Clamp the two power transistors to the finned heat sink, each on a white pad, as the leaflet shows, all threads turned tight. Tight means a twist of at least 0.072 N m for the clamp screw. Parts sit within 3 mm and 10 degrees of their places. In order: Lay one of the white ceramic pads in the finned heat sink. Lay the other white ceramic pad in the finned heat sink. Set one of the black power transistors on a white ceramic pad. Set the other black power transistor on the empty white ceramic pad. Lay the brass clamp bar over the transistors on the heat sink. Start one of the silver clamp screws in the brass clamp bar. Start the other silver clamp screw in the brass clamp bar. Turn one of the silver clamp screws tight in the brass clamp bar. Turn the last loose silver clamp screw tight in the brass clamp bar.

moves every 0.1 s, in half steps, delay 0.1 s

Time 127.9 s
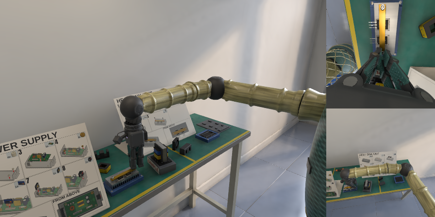C520 R473625439501600497458503591008e565570517

R503502495504542501500
R502500491505566503500e497490495
R501500489502588501500e497496495
R501500487500598500500e494502493
R497500488500600500500e494496491
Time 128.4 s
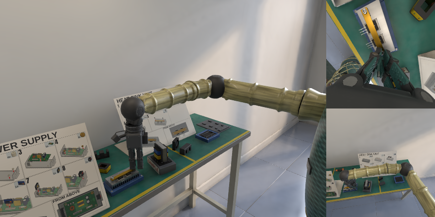C520 R474625437500600500513500599008e564568516

R495500489500602500500e496494493
R494500491500604500500e496496493
R492500492500604500500e496496493
R491500496500602500500e494498491
R491500496500602500500e494498491
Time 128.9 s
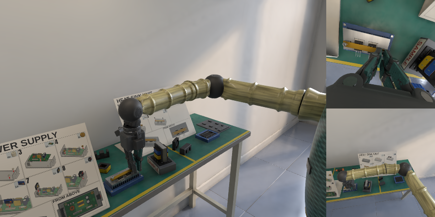C520 R472625434500600500589500546008e562567513

R490500501500604500500e494494491
R490500502500604500500e499492496
R491500504500606500500e497494495
R491500506502608500500e499494496
R494500508502608500500e499490496
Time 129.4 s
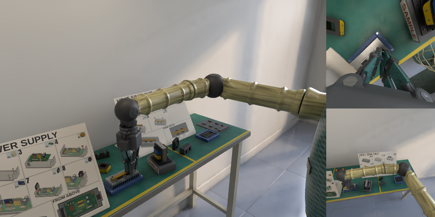C520 R469625434500600499592500461008e561565512

R497500511502606500500e502494501
R499500513500606500500e503492503
R501500512500606500500e503490503
R503500514500602498500e503490503
R505500513500602498500e506492507
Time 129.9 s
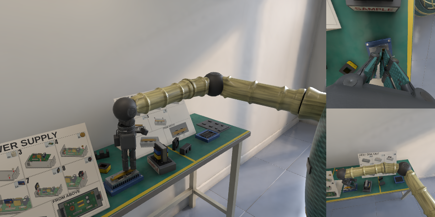C520 R466625437499600500517500401008e561563512

R507500513501602498500e503492503
R509500510501602498500e508492508
R513500509502602500500e506488507
R512500507500602500500e509490510
R514500505500600498500e508490508
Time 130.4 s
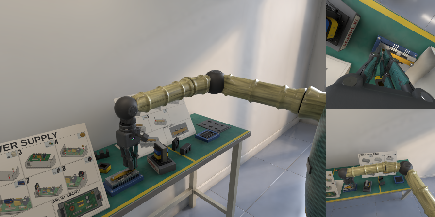C520 R467625440499600500429499430008e563561513

R515500502500600498500e505488505
R515500500500602498500e505488505
R516500498500602498500e505488505
R514500497500594498500e505486503
R511500495500576500500e502492501
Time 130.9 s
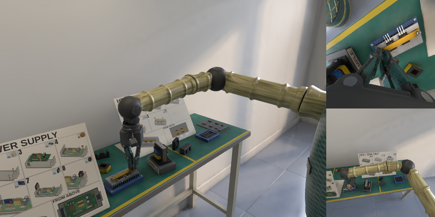C520 R471625441500600500404500527008e565557515

R507498496500552500500
R505498497500524498500
R502500500500506498500
hold
hold
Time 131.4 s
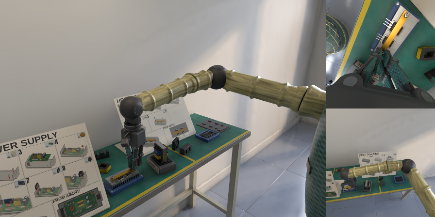C520 R472625440500600500417500556008e565556515

R502496500500500500510
R502494500500500500507
hold
R500496500500494500500
R496500501500476500500
